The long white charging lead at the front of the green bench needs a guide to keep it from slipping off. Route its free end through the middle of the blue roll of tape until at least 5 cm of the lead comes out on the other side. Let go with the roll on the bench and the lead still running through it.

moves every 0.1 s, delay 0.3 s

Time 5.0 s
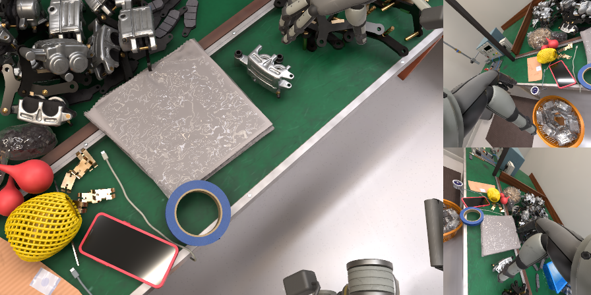C568 R534638348500600500400500507081t513490603i518589604m503590605r489590602l476588586e632616347 L493643251500600500600500493081t513510603i518411604m503410605r489410602l476412586e493595173

hold
Rm500499500
Ri498500500m500484499r500491501l500498501
Ri496500500m500463488r500464495l502480506
Ri496500500m501452468r502446473l505455497
Ri497500500m502463463r502455456l506448474
Rm502483472l504466460
Rr501496480l502488467
Rm500499494l500499487
Rm500500496r500501496l500500496
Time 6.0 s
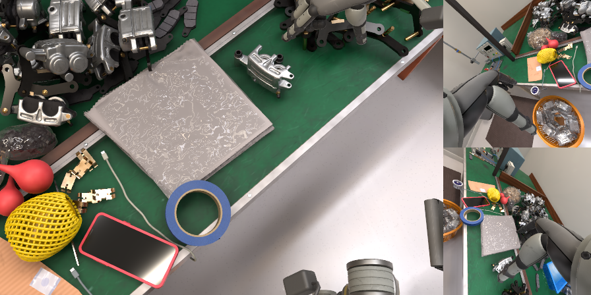C568 R534638348500600500400500507061t513490603i513589604m505537569r491533564l482532566e632616347 L493643251500600500600500493081t513510603i518411604m503410605r489410602l476412586e493595173

Rr500501496l500501498
R499500498498500501500r500500498l501500499
R496500495496499502500r500500499l500500499e500499500
R494500492494499503500e500497500
R492499489491499504500e500496500
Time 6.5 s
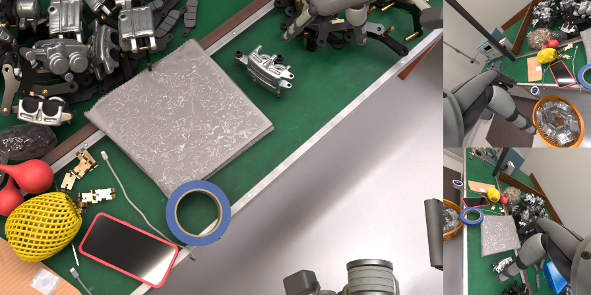C568 R534638348500600500400500507061t513489603i513589604m505537563r492534556l482533551e632617347 L493643251500600500600500493081t513510603i518411604m503410605r489410602l476412586e493595173

R490498486488499506500e500496500
R488496484485499507500e499495500
R486494483483500508500e499495500
R484492484481502509500e499494499
R483489485478504510500e499493499
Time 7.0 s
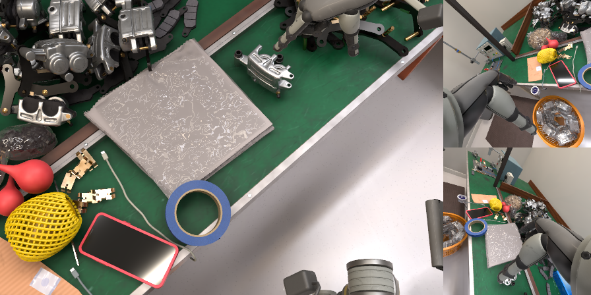C568 R530638342492598483400493506061t513489603i513589604m505537563r492534556l482532550e632614347 L493643251500600500600500493081t513510603i518411604m503410605r489410602l476412586e493595173

R482486488476506511500e499493500
R480484493474509511500e498493501
R476483497469512509500e493493504
R467483495460513503500e482496514
R459486490451511496500e468501524
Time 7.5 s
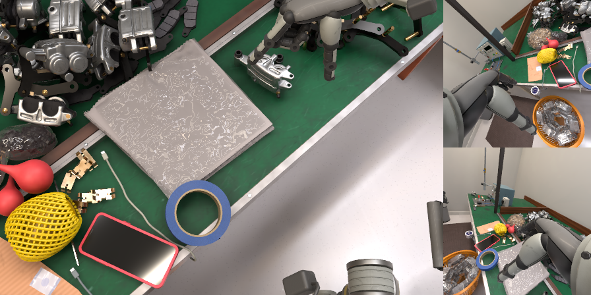C568 R520631333472581448404479518061t513489603i513589604m505537563r492534556l482532550e631610347 L493643251500600500600500493081t513510603i518411604m503410605r489410602l476412586e493595173

R456490487447508490500e459505528
R453494487445507485500e453508528
R451499487443506481500
R450507488442506477500
R448515488443507473500
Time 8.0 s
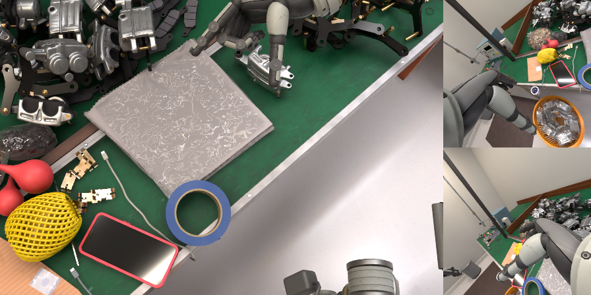C568 R499621327459519411411514544061t513489603i513589604m505537563r492534556l482532550e613611359 L493643251500600500600500493081t513510603i518411604m503410605r489410602l476412586e493595173

R447524486443507469500
R449533482443507467500
R453542478444507464500
R457551472446507461500
R463559465448507458500
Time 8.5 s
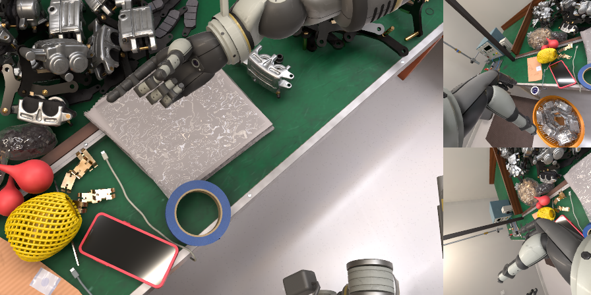C568 R469627320438453437442581496061t513489603i513589604m505537563r492534556l482532550e583621368 L493643250500600500600500493081t513510603i518411604m503410605r489410602l476412586e493595173

R471564457450507456500
R480564454453509455500
R489555467458514455500
R497536492463520457500e483507494
R504521513468524461500e496494500
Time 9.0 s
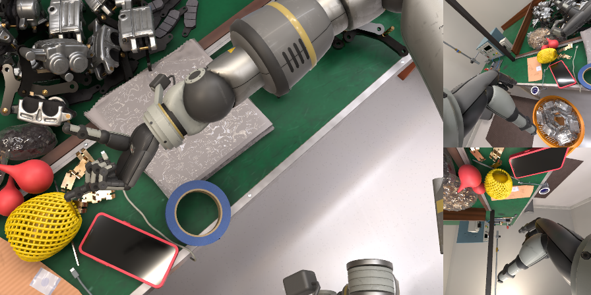C568 R448659303402482490497559419061t513489603i513589604m505537563r492534556l482532550e554637364 L493643251500600500600500493081t513510603i518411604m503410605r489410602l476412586e493595173

R509512522471526464500e504491503
R513508521473525466500e507491504
R516506516475524468500e507492504
R517505512477523471500e506493503
R518502508478521473500
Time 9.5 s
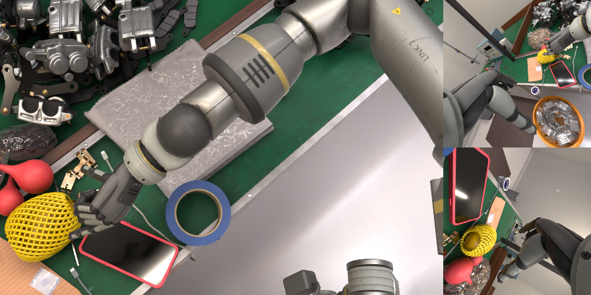C568 R449677305419557517480501402061t513489603i513589604m505537563r492534556l482532550e551636364 L493643250500600500600500493081t513510603i518411604m503410605r489410602l476412586e493595173

R519500508481520475500
R520500509484519476500
R519500510488516478500
R518501512492513482500
R515500512495510486500
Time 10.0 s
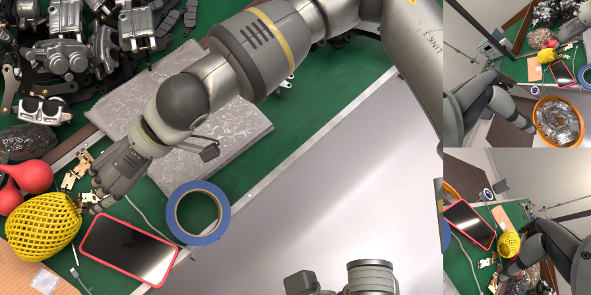C568 R461680311467594509438486423061t513489603i513589604m505537563r492534556l482532550e555633365 L493643251500600500600500493081t513510603i518411604m503410605r489410602l476412586e493595173

R512500510497507489500
R509500508498505492500
R506500505499503494500
R503500503
hold
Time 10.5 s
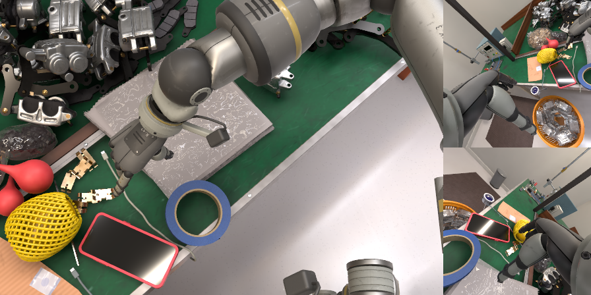C568 R470680316496600501421497439061t513489603i513589604m505537563r492534556l482532550e559631366 L493643251500600500600500493081t513510603i518411604m503410605r489410602l476412586e493595173

R501500500500501500500
hold
R500500500500500500500
R498503499t500503501i500498501
R494510497t500506501i500494501e494509498
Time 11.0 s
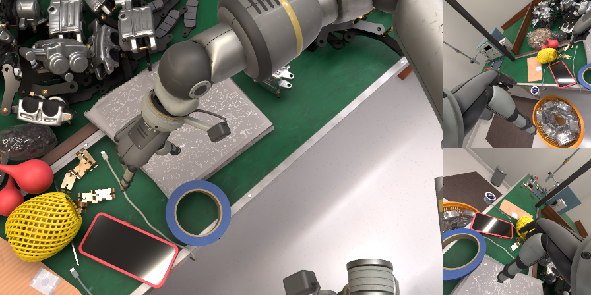C568 R472680317500600500419500441061t513489603i513589604m505537563r492534556l482532550e559631366 L493643251500600500600500493081t513510603i518411604m503410605r489410602l476412586e493595173

R491516496t500508500i500491499
R490519495t500510495i500490494
R490518495t500511490i500491490
R490518495t500511487i500492487
R490518495t500510490i500491491
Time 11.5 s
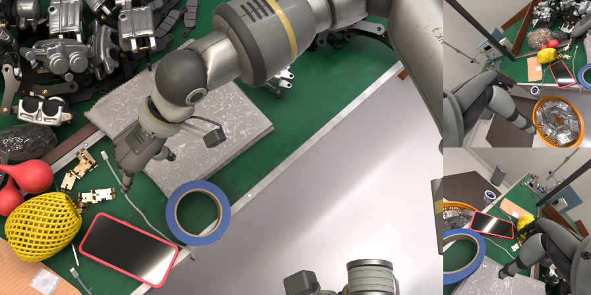C568 R469685316500600500420500441049t513497604i513580606m505537563r492534556l482532550e555635365 L493643251500600500600500493081t513510603i518411604m503410605r489410602l476412586e492596173

R490518495t500510494i500490495
R490518495t501510498i501490499
R490518495t501511499i501489500
R491515496t501510500i501489500
R495508498i501495500
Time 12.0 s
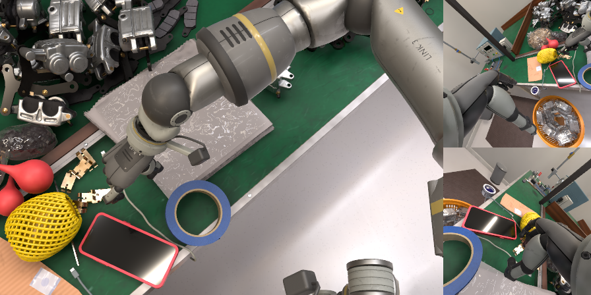C568 R463696313500600500420500441023t513515590i513563591m505537563r492534556l482532550e549640362 L493643251500600500600500493081t513510603i518411604m503410605r489410602l476412586e492596173

Ri501496500
Ri500499500
Rt500500498i501492497m500500499r500500499l501501499
Rt500497500i500499500m500500499l501500500
R500501500t500501500m499500500
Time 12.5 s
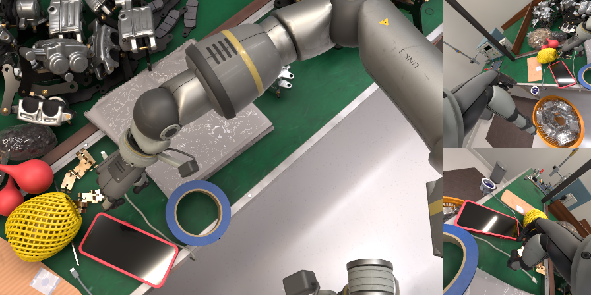C568 R460700312500600500420500441008t514525591i515554592m505537563r492534556l482532550e547642361 L493643251500600500600500493081t513510603i518411604m503410605r489410602l476412586e492595173

R501510500t500504499i500498499m499500500
R501521501t502511496i502491495m500500498r500500498l500500498
R500524502t501501500i500501500m501500500r500500501l500501500
R500521502t500498502i499504502r500500501
R501517501m500500502l500500501
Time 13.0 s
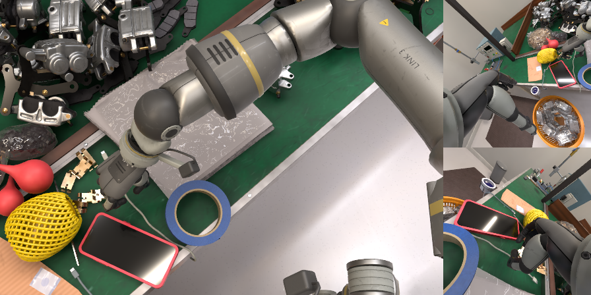C568 R461703312500600500420500441004t514526590i515550590m505537562r492534555l482532550e547644360 L493643250500600500600500493081t513510603i518411604m503410605r489410602l476412586e492596173

R501514501
R500512500
R499510500
hold
Re498498500
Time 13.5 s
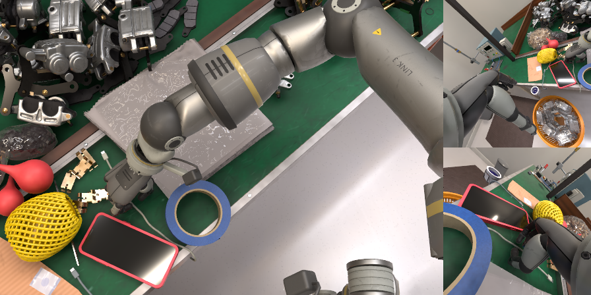C568 R461713313500600500420500441006t515526591i515552591m505537562r492534556l482533550e546648359 L493643251500600500600500493081t513510603i518411604m503410605r489410602l476412586e492596173

hold
R500504501i500501501
Rt500501501
Rt500502501i500500502
Rt500505500i500496501
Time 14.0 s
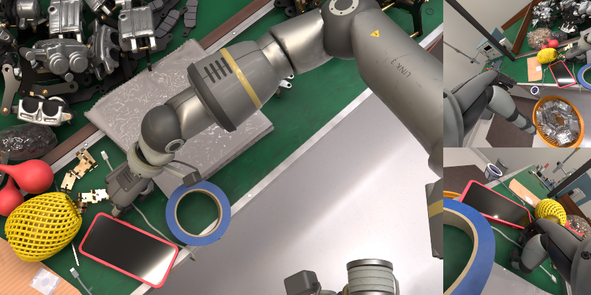C568 R460714313500600500420500441006t515526590i515552591m505537563r492534556l482533550e546647359 L493643250500600500600500493081t513510603i518411604m503410605r489410602l476412586e492596173

hold
Rt500504500i500496500
Ri501496501
Rt500502501
Rt500503500i501496501
R502505501t500503500i500495500
Rt500504500
Ri500496500
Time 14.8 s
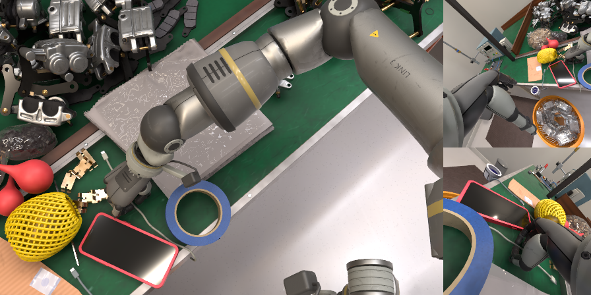C568 R460714313499600500419499441000t515531591i516548592m505537563r492534556l482533550e545647359 L493643250500600500600500493081t513510603i518411604m503410605r489410602l476412586e492596173

Rt500504500i501496500
Rt500504500
hold
Rt500501499i500499499
Rt500504498i500496498m500500498r500500499l500500499
Rt500505497i500495497m500500497r500500497l500500498
Rl501500498
R502505501m500500497l501500498
Rm500500497r500500498l501500498
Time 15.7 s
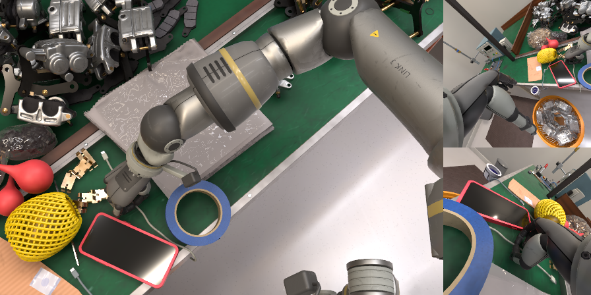C568 R460714313499600500420499441000t515534591i516546591m505537562r492534555l482533550e545647359 L493643250500600500600500493081t513510603i518411604m503410605r489410602l476412586e492596173

hold
hold
R502499501m500500497r500500498l500500498
R503492500
R504481497502499502500i501495498r500501498
R507472494505499504500m500501499l500501499
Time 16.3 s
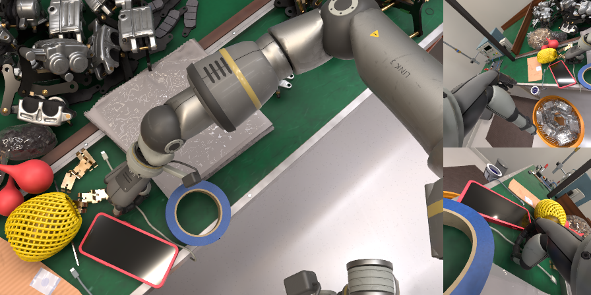C568 R460714312499600500420499441000t515534590i516546591m505537557r492533552l483533547e546647359 L493643250500600500600500493081t513510603i518411604m503410605r489410602l476412586e492596173

R511468491507499505500
R512465489509498506500r500501499
R514465488509498507500l500501499
R516466486509498507500
R520470484509497507500r499501499
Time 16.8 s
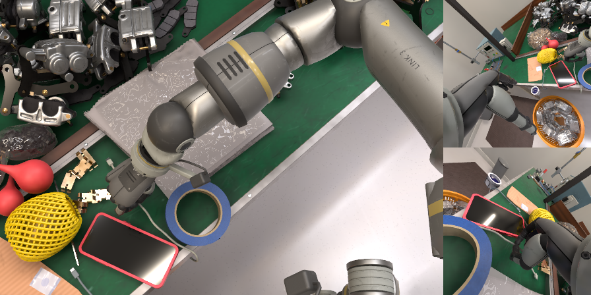C568 R464701310494599508421500439000t515534591i516545592m505538554r492534549l482534544e550641362 L493643251500600500600500493081t513510603i518411604m503410605r489410602l476412586e492595173

R523472483509497507500
R524476483507496506500
R524481483506496505500
R525488486503496502500
R524493489501495500500
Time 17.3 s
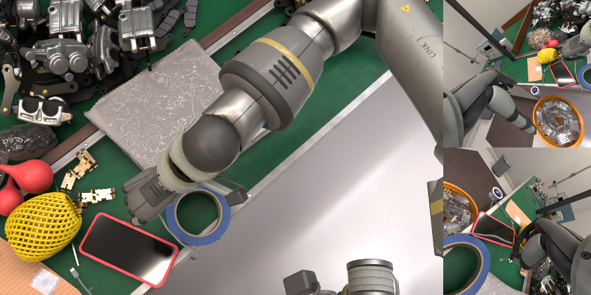C568 R474684302479595524424500435000t515534591i516545592m505538554r491536548l482535544e554637364 L493643251500600500600500493081t513510603i518411604m503410605r489410602l476412586e492596173

R522498494500494499500
R521501498499492499500
R520503501498492498500
R518503502498492498500
R511502501
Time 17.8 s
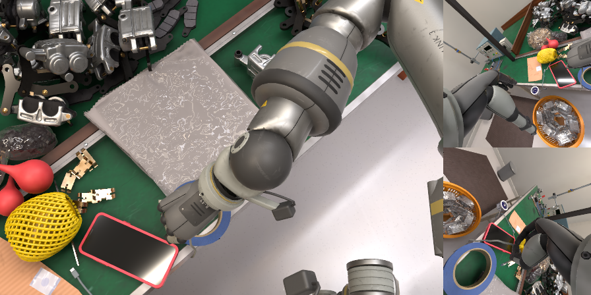C568 R487679296474593526431500428000t515534591i516545592m505538554r491536548l482535544e561633366 L493643251500600500600500493081t513510603i518411604m503410605r489410602l476412586e492596173

hold
hold
hold
hold
hold
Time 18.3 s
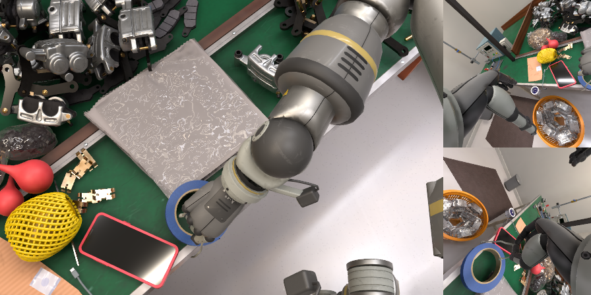C568 R493680296473594521437500422000t515534591i516545592m505538554r491536548l482535544e566631368 L493643251500600500600500493081t513510603i518411604m503410605r489410602l476412586e492596173

hold
hold
hold
hold
hold
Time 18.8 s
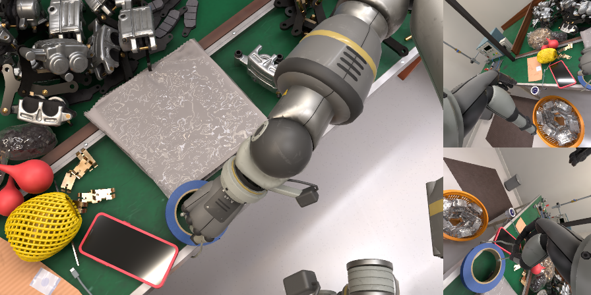C568 R493679296473594521437500422000t515534591i516545592m505538554r491536548l482535544e566631368 L493643251500600500600500493081t513510603i518411604m503410605r489410602l476412586e492596173

hold
hold
hold
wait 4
R501506505499493497500
R501513510498486495500
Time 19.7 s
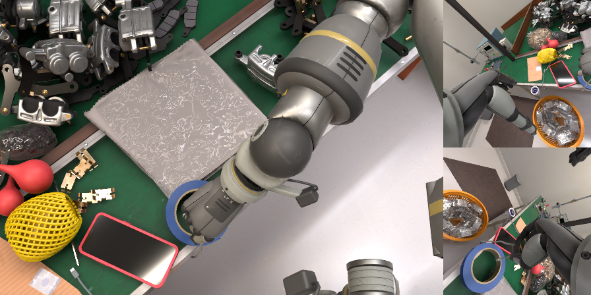C568 R493679296473594521437500422000t515534591i516545592m505538554r491536548l482535544e566631368 L493643251500600500600500493081t513510603i518411604m503410605r489410602l476412586e492596173

R501515512497484495500
R501514511497484495500
R501514511497484495500
R502514510497485495500
R507514507497490494500
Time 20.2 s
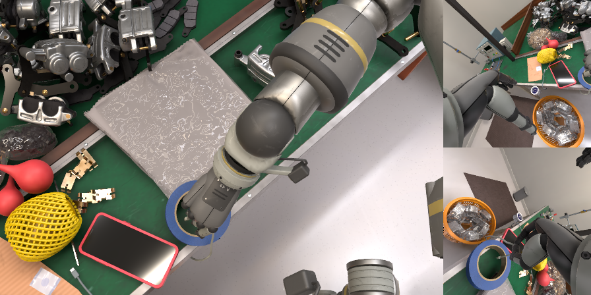C568 R494685301477597512456501410000t515534591i516545592m505538554r491536548l482535544e569629368 L493643251500600500600500493081t513510603i518411604m503410605r489410602l476412586e492596173

R513514503498495493500
R518514501498498493500
R519514499498499493500
R518515499498500493500
R517516499498500493500
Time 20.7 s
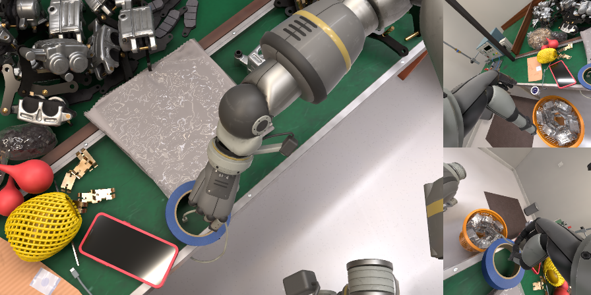C568 R499693304487599504471500404000t515534591i516545592m505538554r491536548l482535544e570629368 L493643251500600500600500493081t513510603i518411604m503410605r489410602l476412586e492596173

R516516499498500494500
R515516499499500495500
R514513499499500497500
R512510499499500498500
R507505499
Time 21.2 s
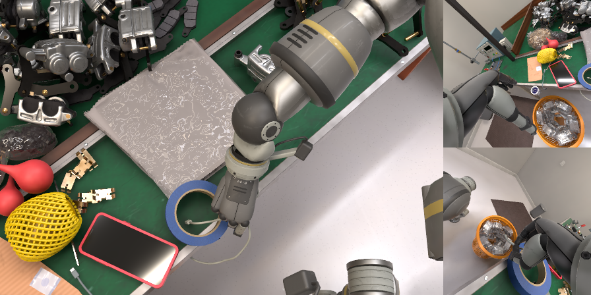C568 R509702303499600501471500404000t515534591i516545592m505538554r491536548l482535544e572630368 L493643251500600500600500493081t513510603i518411604m503410605r489410602l476412586e492596173

hold
R500500500
hold
R499500499
R493500495
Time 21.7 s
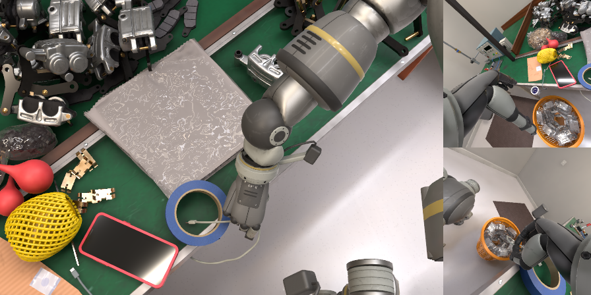C568 R512705302500600500471500404000t515534591i516545592m505538554r491536548l482535544e573630368 L493643251500600500600500493081t513510603i518411604m503410605r489410602l476412586e492596173

R487499492
R484499492500500499500
R483499495499500497500e482507497
R483499499499500495500
R483499503498500494500
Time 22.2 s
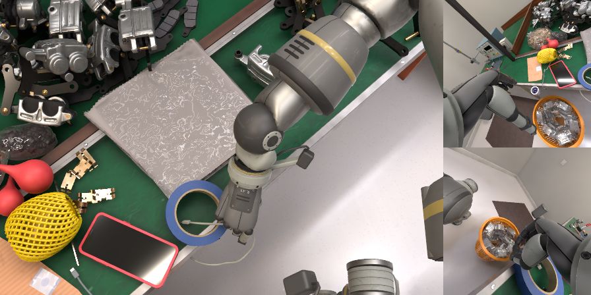C568 R508704300501600500471500404000t515534591i516545592m505538554r491536548l482535544e568633368 L493643251500600500600500493081t513510603i518411604m503410605r489410602l476412586e492596173

R484500504498500493500
R483499504498500493500
R483499504498500494500
R483499505498500494500
R484500505499500496500
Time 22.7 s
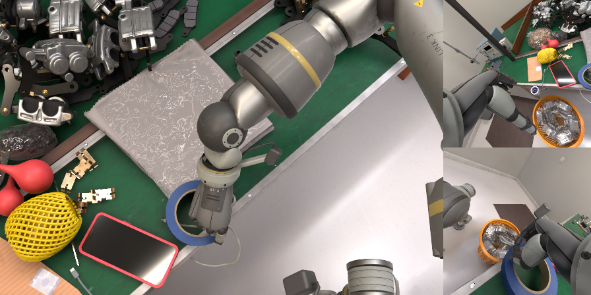C568 R499704301513599496471500404000t515534591i516545592m505538554r491536548l482535544e559637365 L493643251500600500600500493081t513510603i518411604m503410605r489410602l476412586e493595173

R484501505
R485501506
R485501506
R485501506500500501500
R486501506
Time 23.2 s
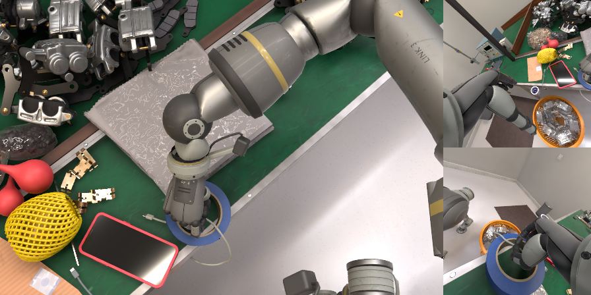C568 R490704303518598494471500404000t515534591i516545592m505538554r491536548l482535544e552640363 L493643251500600500600500493081t513510603i518411604m503410605r489410602l476412586e493595173

R492501504501500501500
hold
hold
R500500500
hold
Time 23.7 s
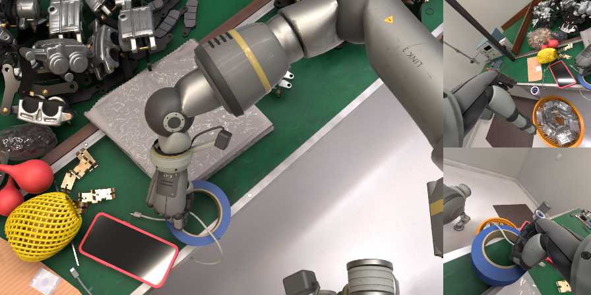C568 R484704306517598495471500404000t515534591i516545592m505538554r491536548l482535544e549642362 L493643251500600500600500493081t513510603i518411604m503410605r489410602l476412586e493595173

hold
hold
hold
hold
Rt500503498i500497498m500500501r500500501l500500501
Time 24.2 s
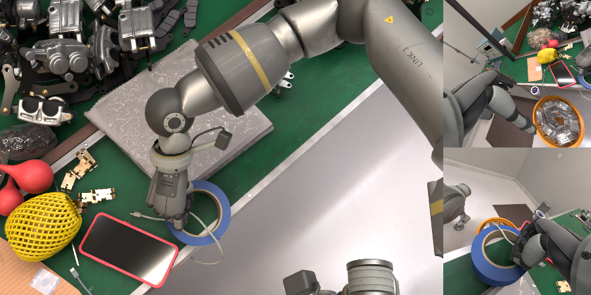C568 R484704306517598495471500404000t515534591i516545592m505538554r491536548l482535544e549642362 L493643251500600500600500493081t513510603i518411604m503410605r489410602l476412586e493595173

Rt500498499i500502499m500499504l501499503
Rt500493500i499507500r500499505l501498504
Rt500492500i499508500m500499506r500499503l500499505
Rl500499503
Ri500502500m500500504r500500502l500500502
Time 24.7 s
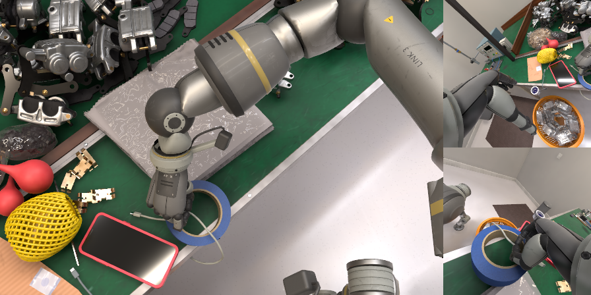C568 R484704306517598495471500404000t515532590i516547591m505537557r491535550l482534546e549642362 L493643251500600500600500493081t513510603i518411604m503410605r489410602l476412586e493595173

hold
Rl500500501
Rr500500502
hold
hold
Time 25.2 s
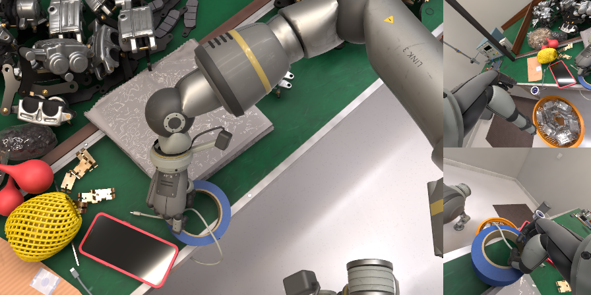C568 R484704306517598495471500404006t515526591i515553592m505536562r491535554l482533550e549642362 L493643251500600500600500493081t513510603i518411604m503410605r489410602l476412586e493595173

Rr500499501
R501491500
R503479501
R510472504500502502500
R518472508501503503500
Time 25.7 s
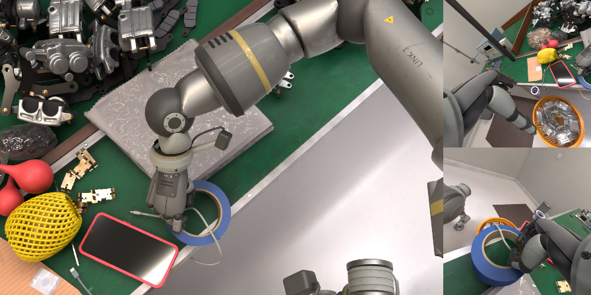C568 R485703306517598495472500404006t515526591i515553592m505536562r491534556l482533550e550641362 L493643251500600500600500493081t513510603i518411604m503410605r489410602l476412586e493595173

R528472511502504504500
R537471514502505505500
R542472515502506505500
R543472516502506505500
R542472516502506505500e561466498
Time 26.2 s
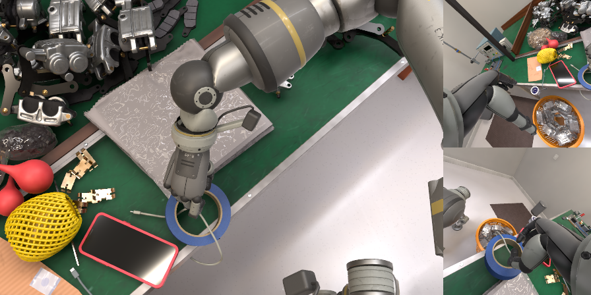C568 R499686312509600497464501407006t515526591i515553592m505536562r491533556l482533550e566630368 L493643251500600500600500493081t513510603i518411604m503410605r489410602l476412586e493595173

R542472515502506505500e562469491
R530481510501504504500
R512493504500502501500
hold
hold
